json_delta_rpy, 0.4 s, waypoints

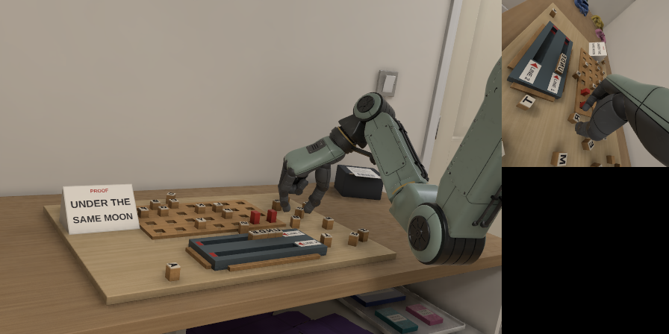R 598 -93 67, 23 -12 -97, 47 88 1, 16, tips 19 31 149, 20 81 150, 8 53 89, -14 48 80. Camera -211 729 398, 75 -62 -22, -61 -78 12

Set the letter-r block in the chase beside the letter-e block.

{"arm": {"position": {"x": 1.2, "y": 0.1, "z": -20.0}, "rotation": {"roll": -0.4, "pitch": -0.2, "yaw": 0.0}, "grip": 0.04, "thumb": {"thumb_x": 0.1, "thumb_y": 8.7, "thumb_z": 0.0}, "index": {"index_x": 0.1, "index_y": -7.9, "index_z": 0.1}, "middle": {"middle_x": -0.9, "middle_y": 0.4, "middle_z": -0.1}, "ring": {"ring_x": 0.0, "ring_y": 0.0, "ring_z": 0.1}}}
